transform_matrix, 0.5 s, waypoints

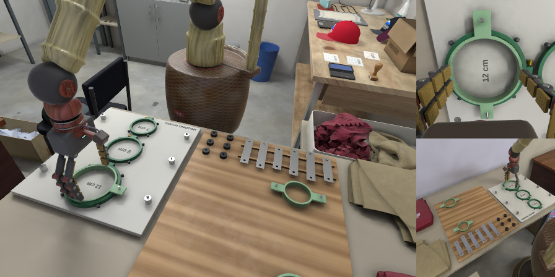R 672 119 49, 0 0 -100, -94 -35 0, 112. Base. Camera 832 615 559, -62 -45 -64, -61 79 4
matrix: 0.350 -0.937 0.003 0.672 -0.937 -0.350 -0.004 0.119 0.005 -0.002 -1.000 0.049; gripper: 0.112
base: 0.000 0.000 0.000

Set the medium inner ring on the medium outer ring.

matrix: 0.347 -0.938 0.007 0.657 -0.938 -0.347 0.000 0.186 0.002 -0.007 -1.000 0.086; gripper: 0.072
base: 0.001 0.001 0.000
